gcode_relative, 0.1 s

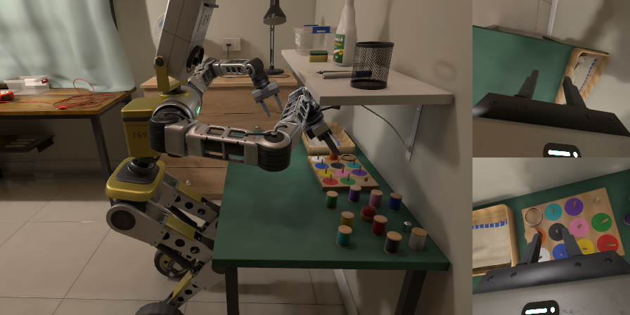R 564 -63 800, 58 -1 -82, -2 -100 0, 42. L 408 294 830, 42 -3 -91, 90 -6 42, 49. Base. Camera 246 -1012 1212, -1 91 -42, 100 0 -3

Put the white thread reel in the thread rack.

T1 G91 G1 X1.3 Y-19.5 Z-0.2
